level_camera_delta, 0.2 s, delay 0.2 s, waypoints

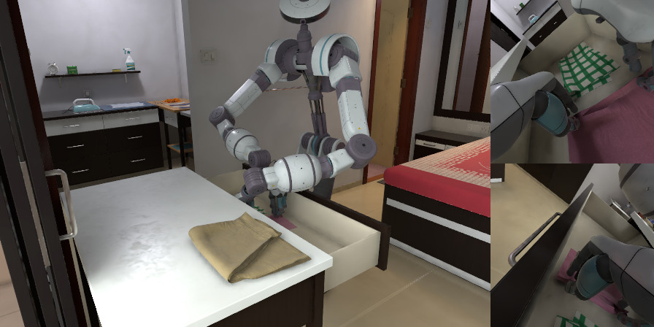R 119 681 1416, -4 100 -2, 52 1 -86, 14, tips 22 41 153, 30 75 155, 6 75 155. L -31 683 1325, -5 100 -3, 52 0 -85, 13, tips 21 -41 153, 30 -74 155, 6 -75 155. Base. Camera 1394, -1 30 95, 100 3 0

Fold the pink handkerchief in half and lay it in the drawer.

R497499505500500499506t500498500i500502500m500503500 L497498505500500499506t500503500i500497500m500497500 B500500500
